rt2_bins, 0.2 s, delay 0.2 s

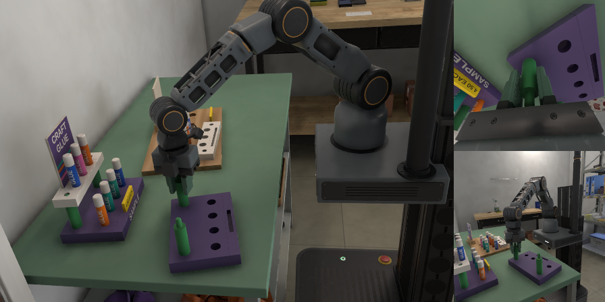R 501 295 85, 0 0 -100, -99 14 0, 25. Base. Camera 197 1151 678, 18 -85 -49, -98 -15 -10

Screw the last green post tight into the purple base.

0 129 127 128 128 128 110 201 128 128 128
